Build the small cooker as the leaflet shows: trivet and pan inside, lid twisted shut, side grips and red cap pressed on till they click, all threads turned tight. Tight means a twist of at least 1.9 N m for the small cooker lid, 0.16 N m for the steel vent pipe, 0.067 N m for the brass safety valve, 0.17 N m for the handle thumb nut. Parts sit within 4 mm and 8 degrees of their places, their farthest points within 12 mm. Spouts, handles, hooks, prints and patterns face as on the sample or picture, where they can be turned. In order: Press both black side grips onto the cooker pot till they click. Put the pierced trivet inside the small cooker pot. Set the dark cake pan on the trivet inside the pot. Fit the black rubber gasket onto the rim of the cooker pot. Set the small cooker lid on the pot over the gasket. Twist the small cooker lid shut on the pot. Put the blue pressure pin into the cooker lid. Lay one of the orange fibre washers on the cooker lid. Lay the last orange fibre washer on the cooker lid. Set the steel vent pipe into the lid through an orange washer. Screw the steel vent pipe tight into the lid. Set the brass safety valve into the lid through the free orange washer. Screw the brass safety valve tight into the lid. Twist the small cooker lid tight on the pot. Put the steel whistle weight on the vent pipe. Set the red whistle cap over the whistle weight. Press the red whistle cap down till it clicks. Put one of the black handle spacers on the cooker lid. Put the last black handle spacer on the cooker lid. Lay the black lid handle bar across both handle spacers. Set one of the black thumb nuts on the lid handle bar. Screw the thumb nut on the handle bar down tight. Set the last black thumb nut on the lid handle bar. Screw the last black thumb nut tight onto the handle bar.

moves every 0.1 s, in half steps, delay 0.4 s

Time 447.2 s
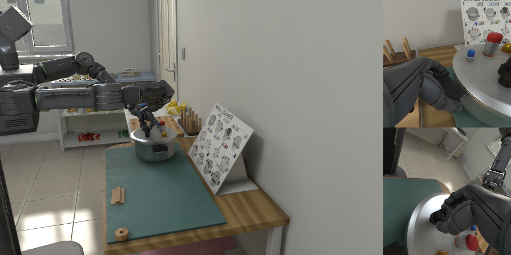C519 R444614578500600500420500561024t512517604i520554605m505556605r492534556l482533550e422561506 L441633621517577438404500474060t513497604i518424605m503424605r489424602l477423591e353554655

R492496500500606498500t502519494i498488496m499489496r500500498e495476408 Lm500502501
R492496500500632498500t503518494i498490497r500500498l500500498e486452400 Li500503501
R492494500502636500500t504521493i498489497r500500498l500500498e481430422 Lt500494501
R496494499504628501500t505524492i498488496m500488495r500500498 Lm500502500
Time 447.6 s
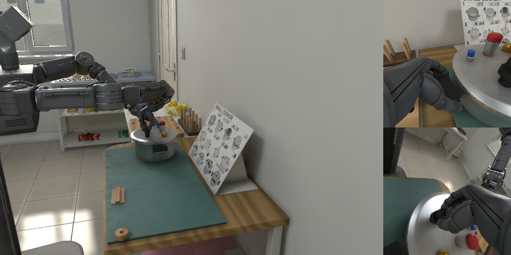C519 R444614578500600499428501570019t512522604i520553605m506554605r492534552l483533547e422561503 L441633621517577438404500474060t513497604i517424605m503424605r489424602l477423591e353554655

R498494500506618501500t505527490i498487495m499486494r500500498l500500498e476390498
R502494500504610499500m499486494r500501498e473386527
R504494501502602500500l500501499e481418537
R502496500500604500500l500501499e497478522
